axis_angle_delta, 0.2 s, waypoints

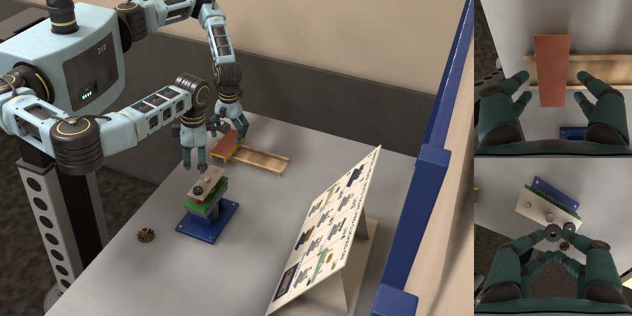R 425 -24 208, 0 -1 -100, 49 -87 1, 20, tips 18 -18 130, 19 18 131, -19 7 127, -19 -6 127. L 365 298 73, 0 0 -100, 100 -2 0, 70, tips 19 43 131, 19 -43 131, -19 -43 131, -19 43 131. Base. Camera 936 -879 1035, -32 71 -63, 90 43 1

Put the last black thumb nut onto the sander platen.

right position: -0.6 4.6 -1.4; rotation: 0.21 0.01 0.98 3.1; gripper: 0.5; thumb: 0.0 1.0 -0.3; index: 0.0 -1.6 -0.6; middle: 0.0 -0.4 -0.2; ring: 0.0 0.4 -0.2
left position: 0.0 0.0 0.0; gripper: 7.0; index: 0.0 0.0 0.0; middle: 0.0 -0.1 0.0; ring: 0.0 0.1 0.0
base: 0.0 0.0 0.0
